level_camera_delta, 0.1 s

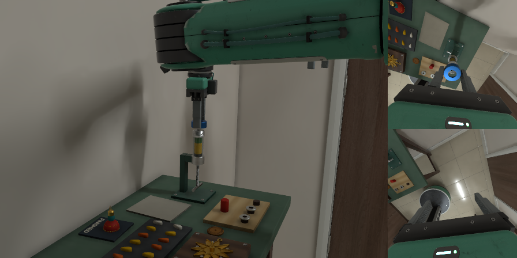R 388 49 1187, 0 100 0, 61 0 79, 110. L 18 198 994, 0 100 0, 22 0 98, 41. Base. Camera 413, 0 22 98, 100 -2 0

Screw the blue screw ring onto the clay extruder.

R500500500500500500500 L499505500500500500495 B500500500
